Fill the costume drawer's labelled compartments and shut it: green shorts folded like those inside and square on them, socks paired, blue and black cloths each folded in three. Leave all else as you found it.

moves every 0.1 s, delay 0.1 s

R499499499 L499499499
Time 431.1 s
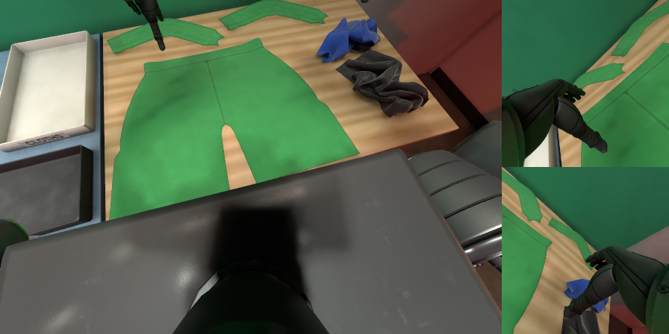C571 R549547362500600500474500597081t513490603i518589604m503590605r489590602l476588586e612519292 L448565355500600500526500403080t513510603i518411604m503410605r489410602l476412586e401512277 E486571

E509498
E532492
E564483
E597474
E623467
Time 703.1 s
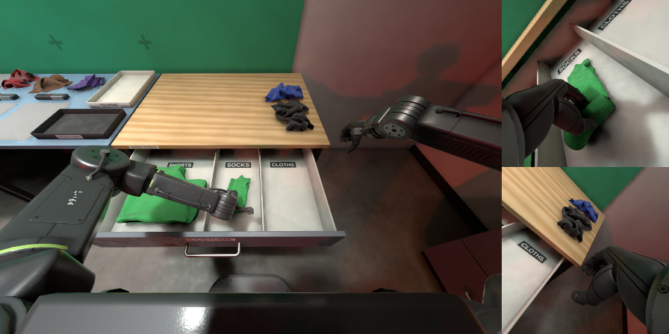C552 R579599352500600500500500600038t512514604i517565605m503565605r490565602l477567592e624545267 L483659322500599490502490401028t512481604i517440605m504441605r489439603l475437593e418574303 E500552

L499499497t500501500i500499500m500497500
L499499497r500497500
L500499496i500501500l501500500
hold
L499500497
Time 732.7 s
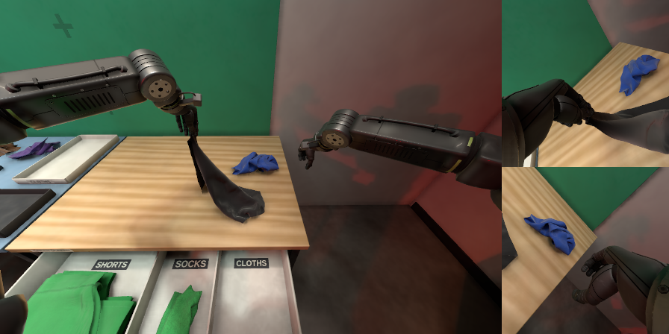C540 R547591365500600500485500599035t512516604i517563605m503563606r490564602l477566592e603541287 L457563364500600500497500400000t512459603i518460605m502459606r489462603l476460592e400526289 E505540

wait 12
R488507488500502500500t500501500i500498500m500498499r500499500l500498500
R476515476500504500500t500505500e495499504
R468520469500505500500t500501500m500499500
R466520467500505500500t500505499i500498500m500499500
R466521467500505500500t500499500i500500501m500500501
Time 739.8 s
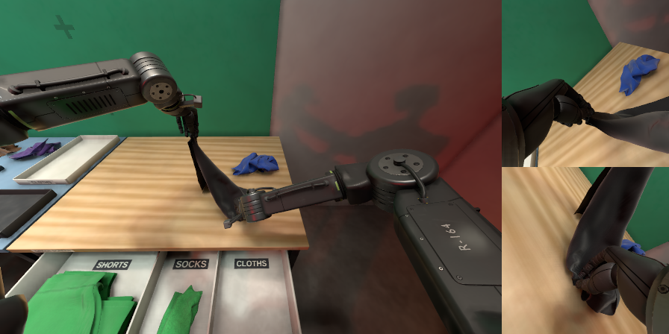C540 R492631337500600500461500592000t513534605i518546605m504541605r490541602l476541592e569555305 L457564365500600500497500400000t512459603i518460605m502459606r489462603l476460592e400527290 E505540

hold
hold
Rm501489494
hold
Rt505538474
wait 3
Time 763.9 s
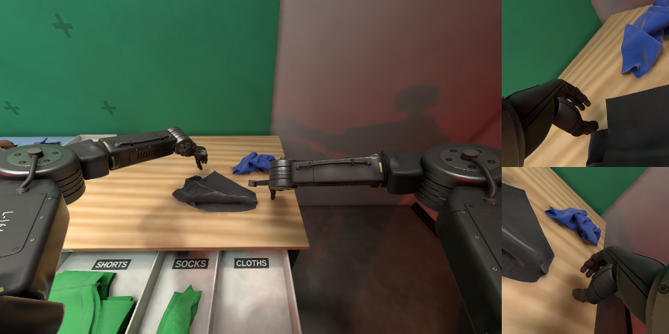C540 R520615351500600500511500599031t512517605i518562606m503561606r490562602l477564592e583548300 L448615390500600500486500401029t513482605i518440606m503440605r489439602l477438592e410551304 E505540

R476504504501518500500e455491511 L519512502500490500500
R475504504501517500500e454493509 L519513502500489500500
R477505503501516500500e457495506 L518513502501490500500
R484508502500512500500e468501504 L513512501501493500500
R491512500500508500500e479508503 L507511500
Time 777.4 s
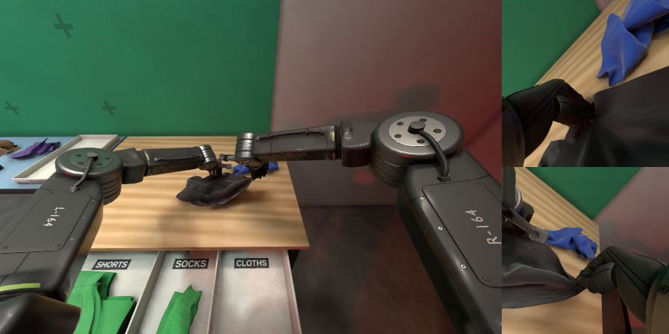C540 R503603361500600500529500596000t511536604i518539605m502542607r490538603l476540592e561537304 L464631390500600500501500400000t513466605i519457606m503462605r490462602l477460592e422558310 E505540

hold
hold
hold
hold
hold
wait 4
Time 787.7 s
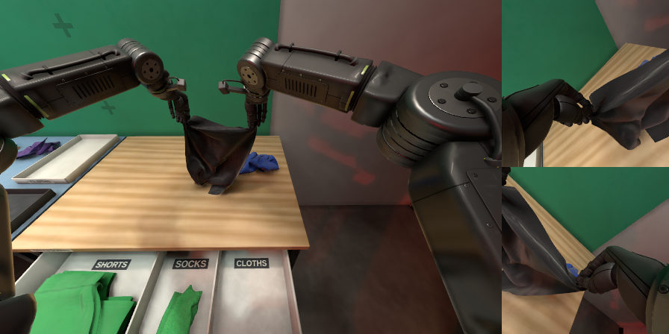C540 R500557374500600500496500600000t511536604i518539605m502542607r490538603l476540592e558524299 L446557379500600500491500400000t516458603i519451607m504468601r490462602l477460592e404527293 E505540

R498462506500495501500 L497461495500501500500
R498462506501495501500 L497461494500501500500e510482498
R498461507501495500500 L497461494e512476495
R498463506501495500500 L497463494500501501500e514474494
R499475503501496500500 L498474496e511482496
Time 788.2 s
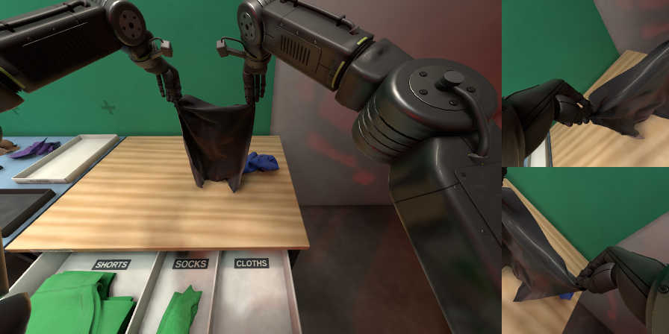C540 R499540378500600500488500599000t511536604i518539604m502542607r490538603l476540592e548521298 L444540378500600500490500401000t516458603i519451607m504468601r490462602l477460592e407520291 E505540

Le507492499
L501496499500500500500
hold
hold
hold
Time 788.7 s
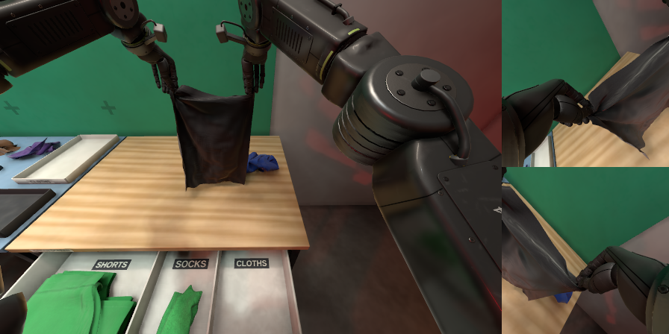C540 R498536379500600500485500599000t511536604i518539604m502542607r490538603l476540592e540520296 L443536377500600500489500401000t516458603i519451607m504468601r490462602l477460592e409516290 E505540

hold
hold
L501500498
hold
hold
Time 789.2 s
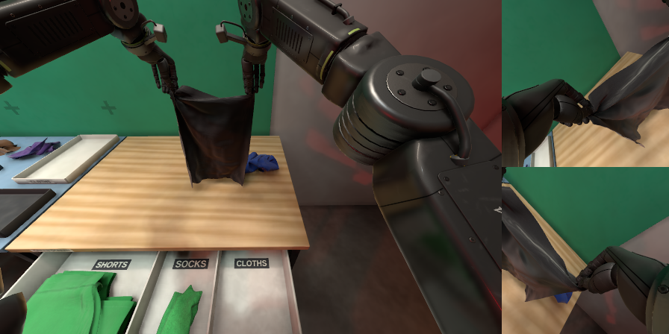C540 R498536379500600500485500599000t511536604i518539604m502542607r490538603l476540592e540520296 L443536377500600500489500401000t516458603i519451607m504468601r490462602l477460592e409516290 E505540

hold
hold
hold
L501499498
hold
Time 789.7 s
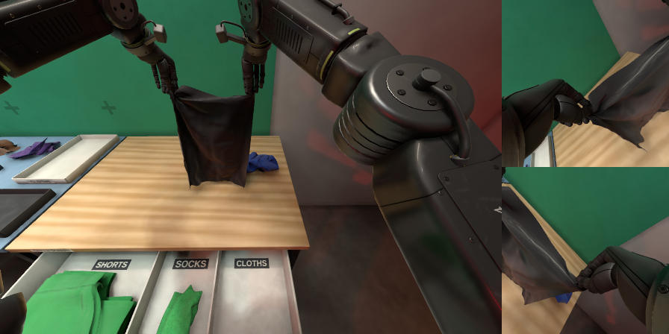C540 R498536379500600500485500599000t510536604i518539604m502542607r490538603l476540592e540520296 L443536377500600500489500401000t516458603i519451607m504468601r490462602l477460592e409516290 E505540

hold
hold
hold
hold
hold
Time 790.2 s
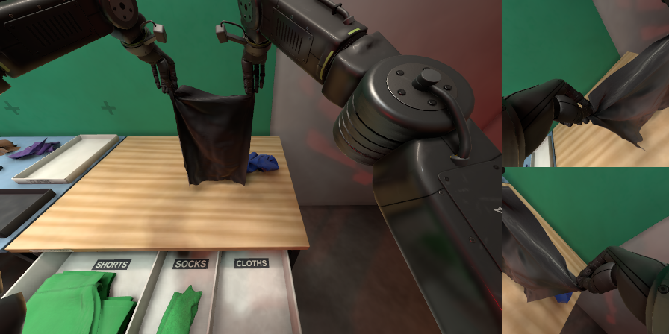C540 R498536379500600500485500599000t510536604i518539604m502543607r490538603l476540592e540520296 L443536377500600500489500401000t516458603i519451607m504468601r490462602l477460592e409516289 E505540

hold
hold
hold
hold
hold
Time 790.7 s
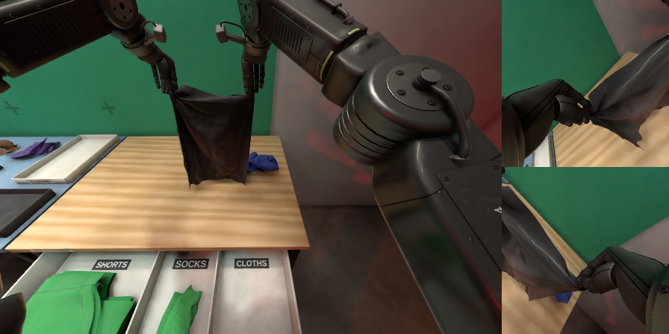C540 R498536379500600500485500599000t510536604i518538604m502543607r490538603l476540592e540520296 L443536377500600500489500401000t516458603i519451607m504468601r490462602l477460592e409516289 E505540

hold
hold
hold
hold
hold
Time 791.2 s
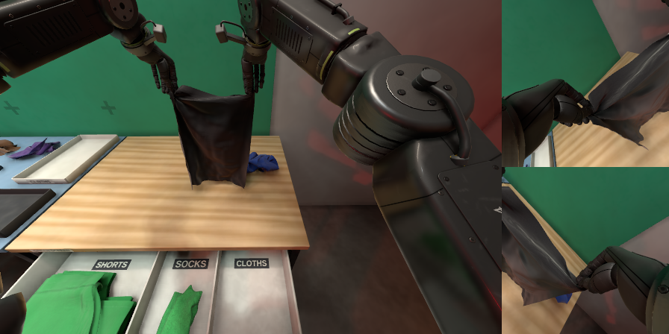C540 R498536379500600500485500599000t510536604i518538604m502543607r490538603l476540592e540520296 L443536377500600500489500401000t516458603i519451607m504468601r490462602l477460592e409516289 E505540

hold
hold
hold
hold
hold
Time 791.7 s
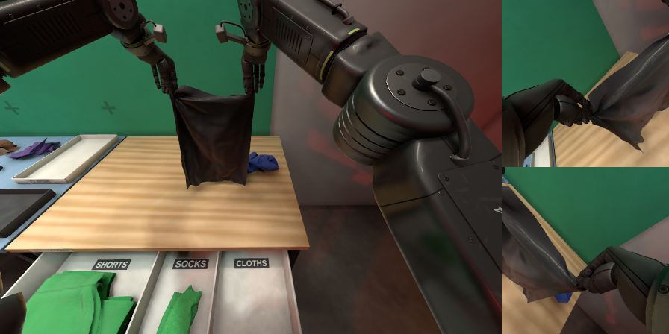C540 R498536379500600500485500599000t510536604i518538604m502543607r490538603l476540592e540520296 L443536377500600500489500401000t516458603i519451607m504468601r490462602l477460592e409516289 E505540

hold
hold
hold
hold
hold
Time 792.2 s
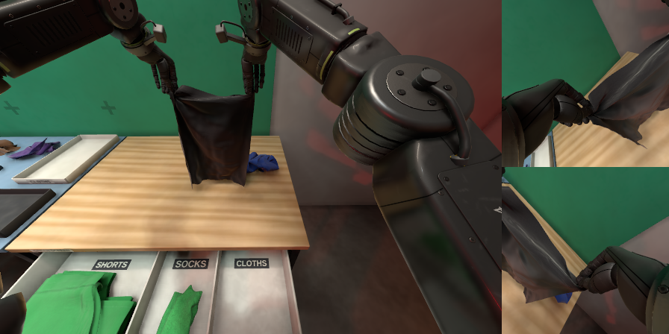C540 R498536379500600500485500599000t510536604i518538604m502543607r490538603l476540592e540520296 L443536377500600500489500401000t516458603i519451607m504468601r490462602l477460592e409516289 E505540

hold
hold
hold
hold
hold
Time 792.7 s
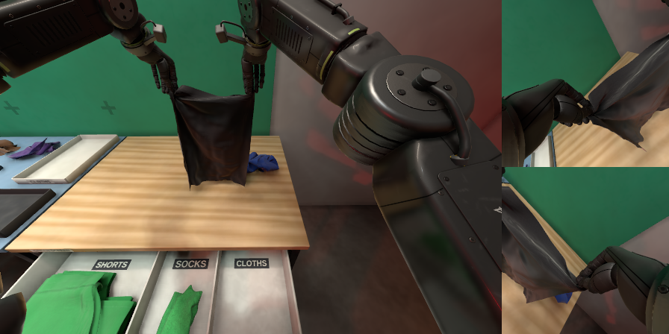C540 R498536379500600500485500599000t510536604i518538604m502543607r490538603l476540592e540520296 L443536377500600500489500401000t516458603i519451607m504468601r490462602l477460592e409516289 E505540

hold
hold
hold
hold
hold
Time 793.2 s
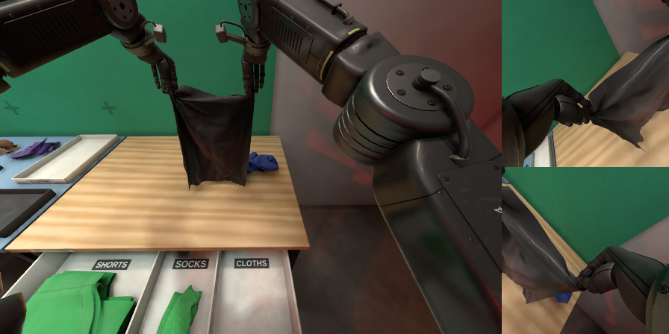C540 R498536379500600500485500599000t510536604i518538604m502543607r490538603l476540592e540520296 L443536377500600500489500401000t516458603i519451607m504468601r490462602l477460592e409516289 E505540

hold
hold
hold
R501498488 L501499489
R502497479500501500500 L501499479500499500500
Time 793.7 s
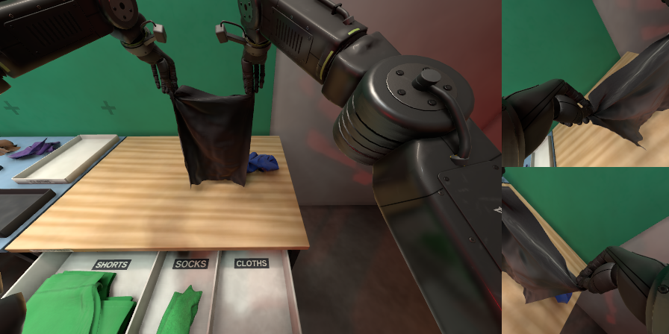C540 R498536378500600500485500599000t510536604i518538604m502543607r490538603l476540592e540520296 L443536377500600500489500401000t516458603i519451607m504468601r490462602l477460592e409516289 E505540

R503495472e532484494 L501499472e484495483
R503495470500502500500e527481490 L501499471500499500500e487492481
R503496470e522479488 L501500472500499500500e488494482
R502497471499501500500e519480487 L501501472e487498484
R502497473499501500500e515480486 L501501473499498500500
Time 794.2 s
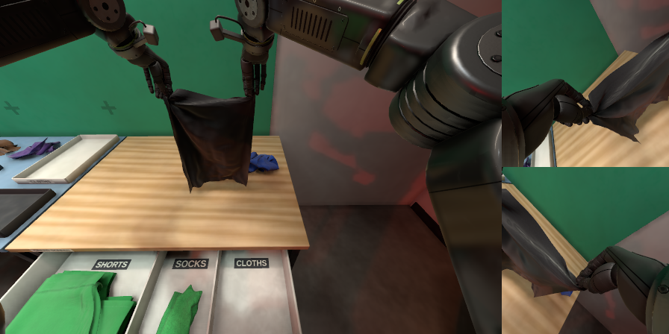C540 R499534367500600501487499599000t510536604i518538604m502543607r490538603l476540592e553512293 L443536366500600501491501400000t516458603i519451607m504468601r490462602l477460592e402514282 E505540

R502497472499501500500e513481484 L501500472
R502497469e514481483 L501499469
R502498466e513480480 L501499466
R502498465e514481481 L501499465500500500500
R502499465e514485482 L501499465
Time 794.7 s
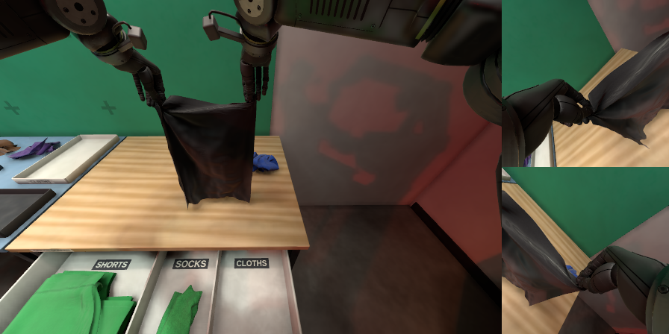C540 R499533354500600501488499599000t510536604i518538604m502543607r490538603l476540592e561503285 L444536352500600500492500400000t516458603i519451607m504468601r490462602l477460592e395514274 E505540

R502499465i497480488e514488484 L502499465
R502500465 L502499465
R501499465e511489483 L502499465
R501499465e508485478 L501499466e490501482
R502500468e506486479 L501500468e492498480
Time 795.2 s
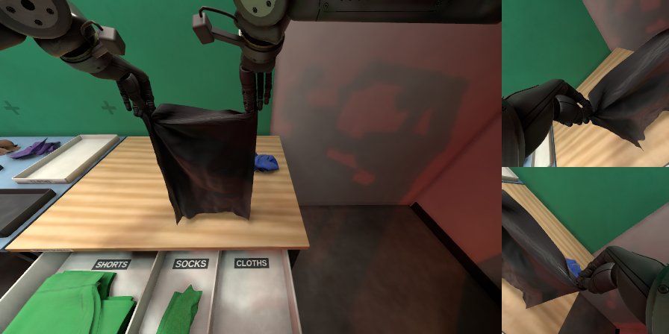C540 R499533338500600501488499599000t509537604i518538604m502543607r490538603l476540592e568496277 L444536337500600500492501400000t516458603i519451607m504468601r490462602l477460592e389517266 E505540

R502502472e506490483 L501501471e494497481
R502503475 L502502474e495499483
R501504478 L502504479e495500486
R501509490 L501510491e496504495
R501515503 L501515503e498506504
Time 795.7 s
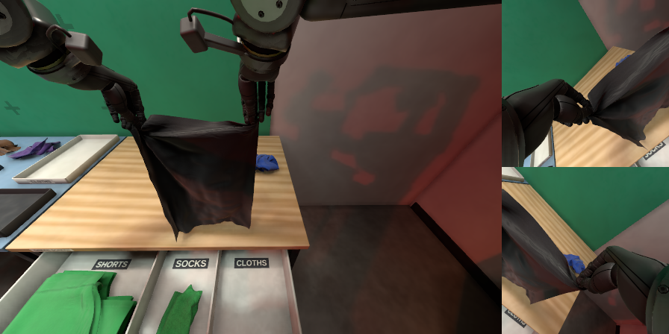C540 R500535327500600500488500599000t509537604i517537604m502544608r490538603l476540592e571491269 L444538325500600500492500400000t516458603i519451607m504468601r490462602l477460592e386517258 E505540

R501520513 L500520513e499508511
R501522517 L501521517e500507512
R501521518e499511517 L501520518
R501519518e498513518 L501519517
R501518518 L501518518
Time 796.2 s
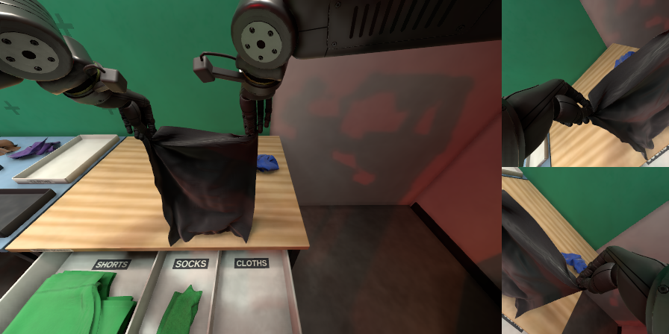C540 R500544333501600500488500599000t509537604i517537604m502544608r490538603l476540592e570494273 L444547332500600500492500400000t516458603i519451607m504468601r490462602l477460592e385520261 E505540

R501517518 L501517518
R501511512 L500511512
R501505505
hold
hold
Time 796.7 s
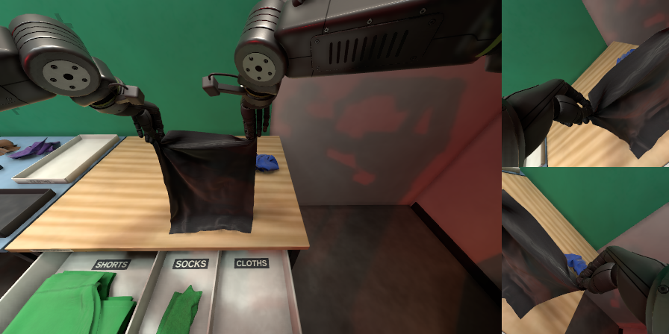C540 R499549339501600500488500599000t509537604i517537603m502544608r490538603l476540592e569498279 L444553338500600500492500400000t516458603i519451607m504468601r490462602l477460592e386521264 E505540

hold
Rt510536476
hold
L501500500
L501499500
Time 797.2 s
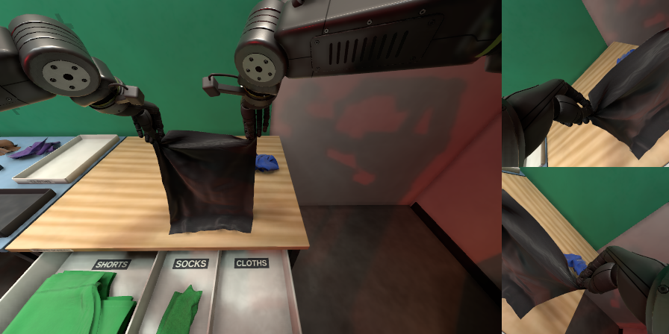C540 R499549339501600500488500599000t508538603i517536603m502545608r490538603l476540592e569498279 L444552338500600500492500400000t516458603i519451607m504468601r490462602l477460592e386521264 E505540

hold
hold
hold
hold
R501506506 L501506506
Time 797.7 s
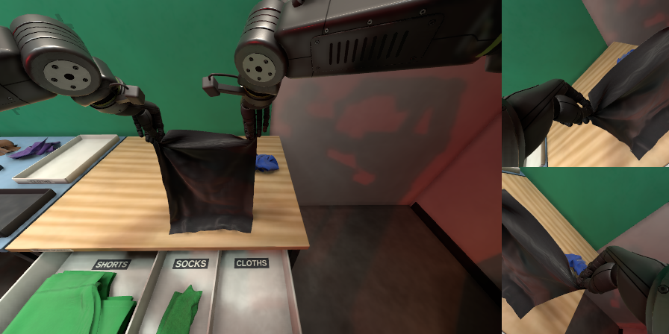C540 R499549339501600500488500599000t508538603i517536603m502545608r490538603l476540592e569498279 L444552338500600500492500400000t516458603i519451607m504468601r490462602l477460592e386521265 E505540

R501512513 L501513513
R501517519 L501518519
R501519520 L501519520
R501520520 L501519520e504508516
R501520519 L501519519e503511517
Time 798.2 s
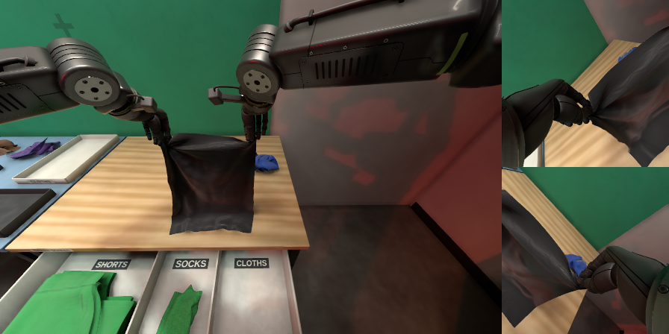C540 R499555345501600500488500599000t508538603i517536603m502545608r490538603l476540592e567501283 L444558344500600499492499400000t516458603i520451607m504468601r490462602l477460592e387521268 E505540

R501520520 L500519520e504510517
R500520520 L500520520e506507516
R501520520 L500520520e506509516
R501520520 L501520520e506511517
R501520520e496523517 L501520520e506510517
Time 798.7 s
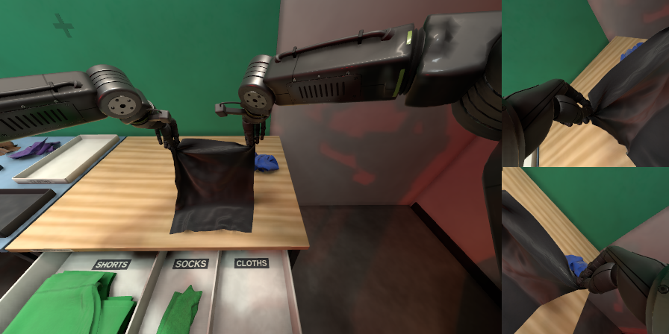C540 R499565356501600500488500599000t508538603i517536603m502545608r490538603l476540592e564508289 L444568355500600499492499400000t516458603i520451607m504468601r490462602l477460592e389525275 E505540

R501520520 L500520520
R501521520 L500520520
R501521520 L501520520
R500521520 L501520520
R501520520 L501520520
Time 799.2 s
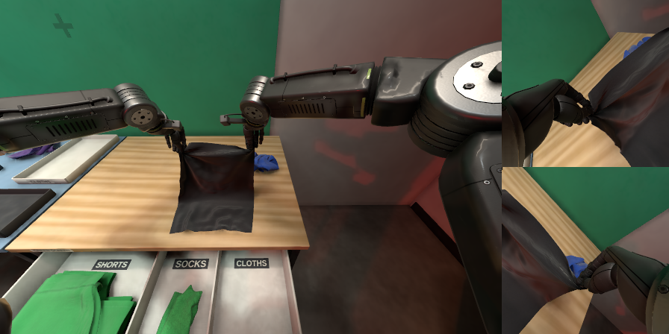C540 R499574365501600500488500599000t508538603i517536603m502545608r490538603l476540592e562517296 L443577364500600499492500400000t516458603i520451607m504468601r490462602l477460592e392529282 E505540

R501521521 L500521521
R501521521 L500522521
R501522520 L500522520
R500522520 L501522520
R501522520 L501521520e515508517
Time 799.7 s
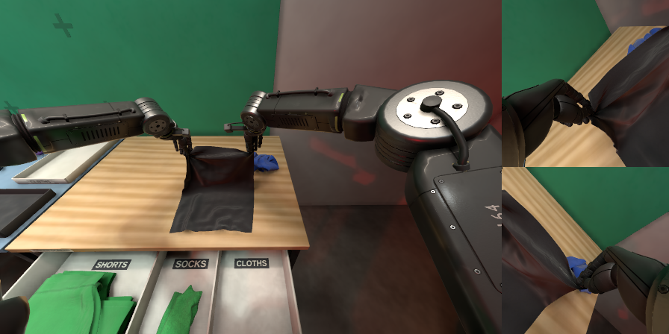C540 R499585376501600500488501599000t508538603i517536603m502545608r490538603l476540592e557527301 L443589374500600499492499400000t516458603i520451607m504468601r490462602l477460592e397533289 E505540

R500522520 L501522520e516508517
R501522520 L500522520
R500522520 L500522520
R500522521e481538505 L500522521
R500521519e479539504 L501520519
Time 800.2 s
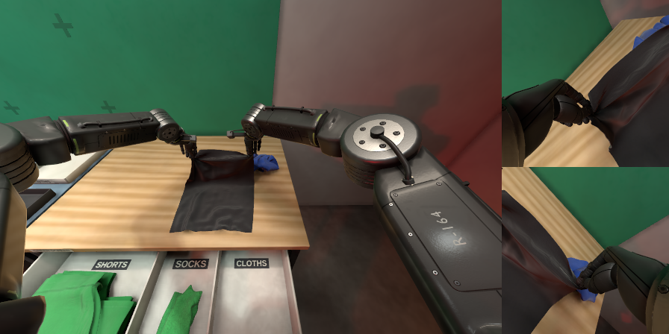C540 R498596386501600500488501599000t508538603i517536603m502545608r490538603l476540592e550538304 L443599384500600499492499400000t516458603i520451607m504468601r490462602l477460592e403537296 E505540

R502515512 L501513513
R502507505
hold
hold
L500499498
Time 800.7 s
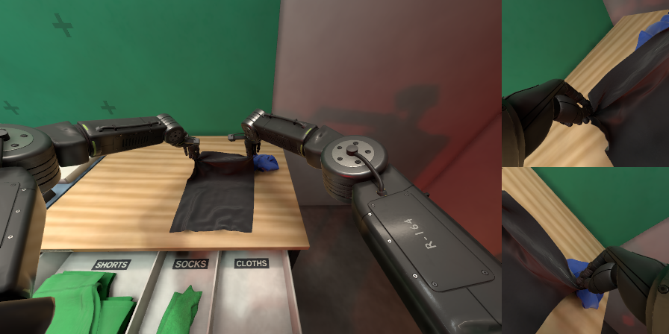C540 R498600390500600500488500599000t508538603i517536603m502545608r490538603l476540592e545548305 L443604389500600500492500400000t516458603i519451607m504468601r490462602l477460592e407541300 E505540

R502500498
L501500499
hold
hold
hold
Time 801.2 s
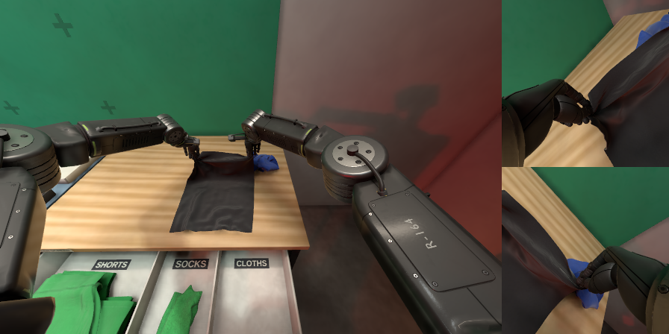C540 R498601390501600500488500599000t508538603i517536603m502545608r490538603l476540592e545548305 L443604389500600500492500400000t516458603i519451607m504468601r490462602l477460592e407541300 E505540

R501499498
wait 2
R501504498 L500503499
R502509498 L500508499
R502512498 L500512499
R502513497e502513500 L500513497
R502513491500501501500e509512503 L501512492
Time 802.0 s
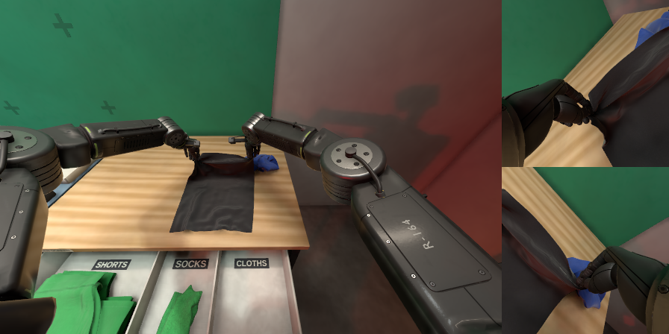C540 R498603390501600500488500599000t508538603i517536603m502545608r490538603l476540592e545550305 L443607389500600500492500400000t516458603i519451607m504468601r490462602l477460592e408542301 E505540

R502513484e518509502 L501511486500499500500e493509498
R501512479500502500500e521504500 L501510483500498500500
R501512477e519502500 L501510482
R501512479500501500500e515501500 L500511483
R502512481500501500500e512500500 L501511484500499500500
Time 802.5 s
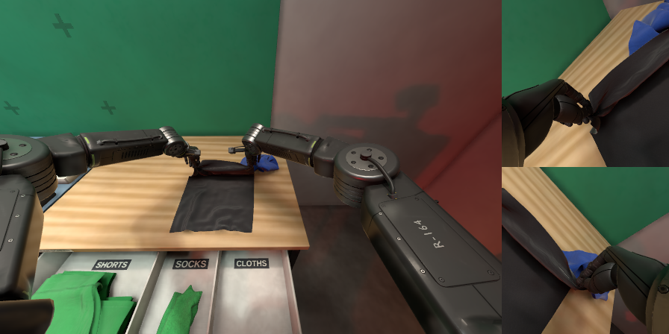C540 R498610384500600500490500599000t508538603i517536603m502544608r490538603l476540592e552552306 L443612384500600500494500400000t516458603i519451607m504468601r490462602l477460592e404545299 E505540

R502512482e511500499 L500510485
R502512483500501500500e509500499 L501509485500499500500
R502512483 L501509485
R502512483 L500510485500499501500
R501513483500501500500 L500511485
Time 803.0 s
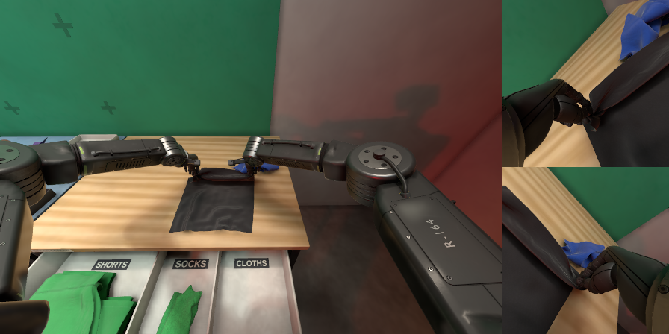C540 R499616377500600501491499600000t508538603i517536603m502544608r490538603l476540592e558552306 L443617377501600500495500400000t516458603i519451607m504468601r490462602l477460592e400546296 E505540

R501515482500502500500 L501512485500498500500
R502516482 L501513485
R501516483 L501513486
R501515487499501500500 L501513488
R501514490 L501512491
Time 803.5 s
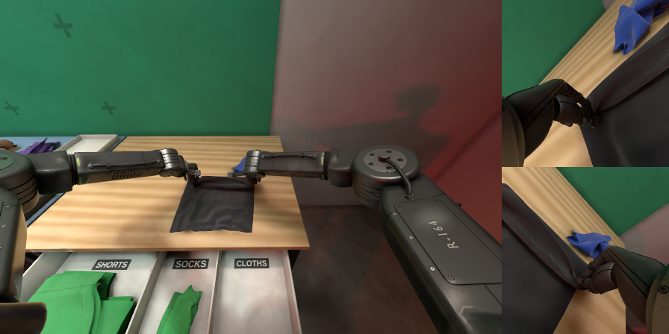C540 R499623369500600501493499600000t508538603i517536603m502544608r490538603l476540592e561553306 L443623371500600500497500400000t516458603i519451607m504468601r490462602l477460592e398548294 E505540

R501512492 L501512493
R501511493 L501511494
R501508495
L500503498500499500500
R501500499 L500500499
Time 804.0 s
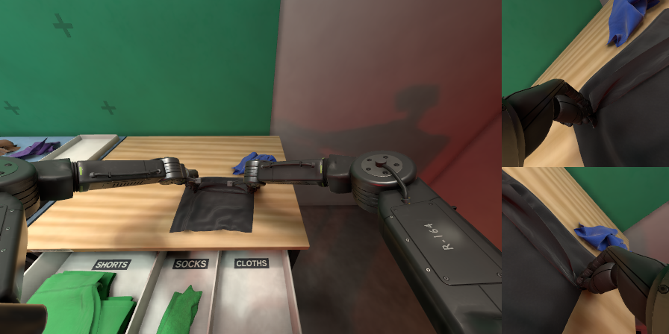C540 R499628366500600500494500600000t508538603i517536603m502544608r490538603l476540592e562556306 L443628368500600500497500400000t516458603i520451607m504468601r490462602l477460592e397551294 E505540

hold
hold
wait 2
R502499498506500501500 L500499498506500501500
R502498497512500501500 L500499496512500500500
R501498496517500501500e506500499 L500499495516500500500e492510493
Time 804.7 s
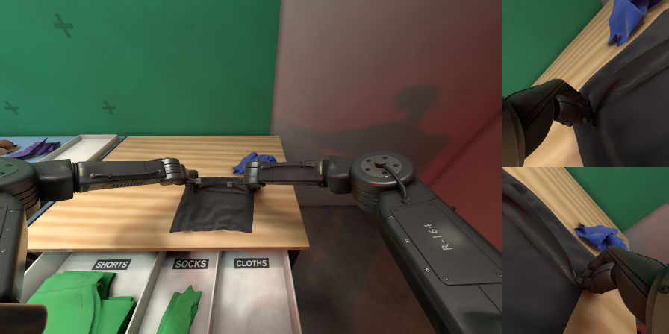C540 R499629366500600500494500600000t508538603i517536603m502544608r490538603l476540592e562557306 L443629369500600500498500400000t516458603i519451607m504468601r490462602l477460592e397551293 E505540

R500498495518500501500 L500498495517500499500e489514490
R500499496517500501500 L500498496518500499500
R501499496517500501500e508519498 L500499496518500499500
R501499497517500501500 L500498497518500499500
R501499496516500501500 L501499496516500500500
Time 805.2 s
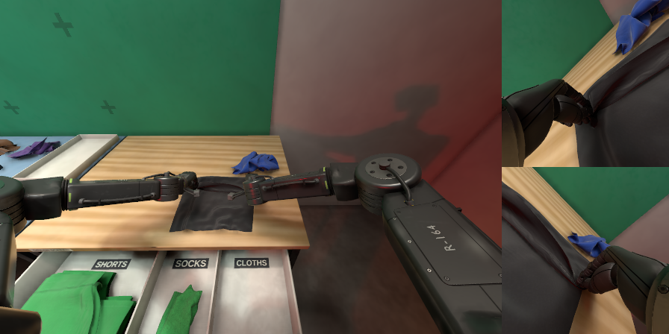C540 R499627366499597525494475597000t508537603i517536603m502544608r490538603l476540592e565558306 L443627368501597525498525403000t516458603i519452607m504468601r490462602l477460592e391557288 E505540

R501500497511500501500 L501499497511500500500
R501499498506500501500 L501499498506500500500
hold
hold
hold
